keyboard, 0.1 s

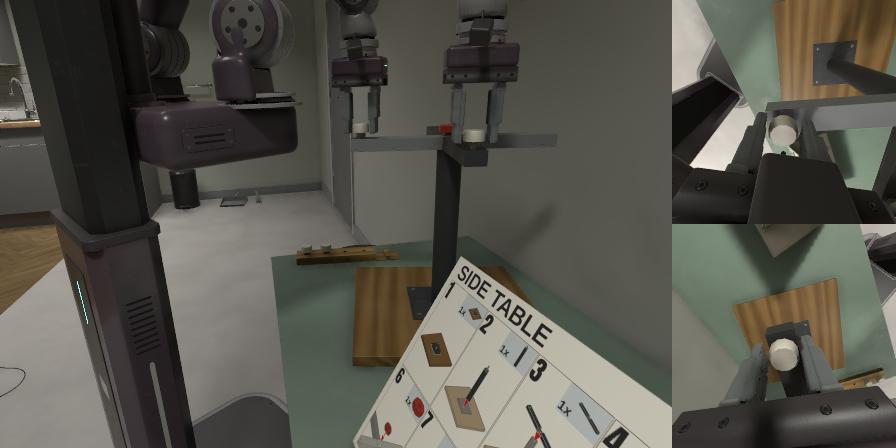R 204 76 629, -1 100 -1, -99 -1 13, 40. L 45 76 810, 0 100 0, 95 0 -32, 40. Base. Camera 478, -1 32 95, 100 4 0

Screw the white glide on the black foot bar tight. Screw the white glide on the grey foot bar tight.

-
